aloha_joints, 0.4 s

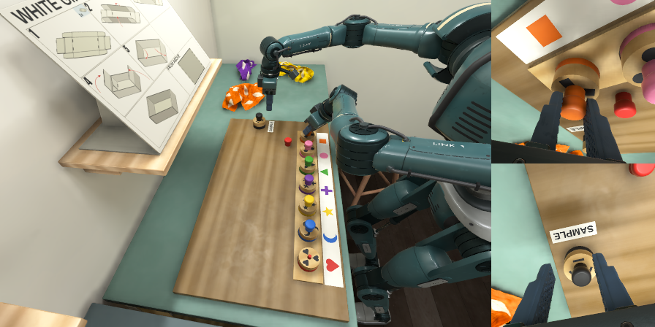R joints 78 47 -79 75 -99 89 -152, 550 -317 127, 2 0 -100, 0 100 0, 41. L joints 80 -15 -104 79 -124 60 -119, 395 -236 74, 35 -35 -87, 71 71 0, 23. Torso joints 427. Base. Camera 482 496 658, 15 -67 -73, -99 -16 -6
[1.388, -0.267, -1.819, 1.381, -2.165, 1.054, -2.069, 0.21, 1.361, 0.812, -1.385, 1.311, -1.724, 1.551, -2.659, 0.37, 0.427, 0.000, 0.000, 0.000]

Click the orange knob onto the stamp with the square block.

[1.393, -0.269, -1.813, 1.375, -2.138, 1.063, -2.087, 0.33, 1.362, 0.812, -1.385, 1.311, -1.723, 1.553, -2.659, 0.37, 0.427, 0.000, 0.000, 0.000]
